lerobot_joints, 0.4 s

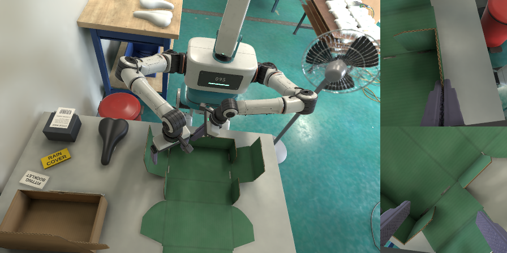R joints 121 32 -110 78 -62 97 8, 503 -203 939, -7 -2 -100, 56 -83 -2, 122. L joints 113 16 -100 106 -68 56 -5, 373 -96 879, 1 -42 -91, -100 0 -1, 3. Torso joints 215. Base. Camera 952 -205 1781, -58 8 -81, -3 99 12
{"right_j1.pos": 120.7, "right_j2.pos": 31.7, "right_j3.pos": -109.9, "right_j4.pos": 78.2, "right_j5.pos": -62.3, "right_j6.pos": 96.6, "right_j7.pos": 8.5, "right_grip.pos": 95, "left_j1.pos": 112.8, "left_j2.pos": 16.0, "left_j3.pos": -100.1, "left_j4.pos": 105.6, "left_j5.pos": -68.2, "left_j6.pos": 56.2, "left_j7.pos": -4.7, "left_grip.pos": 2, "t1.pos": 215.3, "forward.pos": 0.0, "left.pos": 0.0, "turn_left.pos": 0.0}

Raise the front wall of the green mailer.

{"right_j1.pos": 112.8, "right_j2.pos": 25.7, "right_j3.pos": -105.8, "right_j4.pos": 62.3, "right_j5.pos": -69.5, "right_j6.pos": 94.9, "right_j7.pos": -41.9, "right_grip.pos": 95, "left_j1.pos": 111.9, "left_j2.pos": 16.0, "left_j3.pos": -101.0, "left_j4.pos": 105.9, "left_j5.pos": -69.2, "left_j6.pos": 55.1, "left_j7.pos": -4.3, "left_grip.pos": 0, "t1.pos": 216.2, "forward.pos": 0.0, "left.pos": 0.0, "turn_left.pos": 0.0}
